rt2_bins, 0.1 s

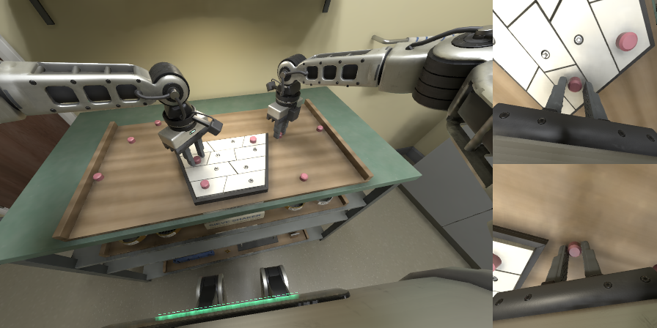R 552 -183 829, 0 0 -100, 57 -82 0, 23. L 441 96 860, 1 0 -100, -76 65 -1, 28. Base. Head -7 51. Camera 116 -9 1214, 62 -8 -78, -12 -99 0

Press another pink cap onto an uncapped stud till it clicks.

0 128 128 128 128 128 128 226 128 128 128 128 128 128 172 128 128 128 128 128
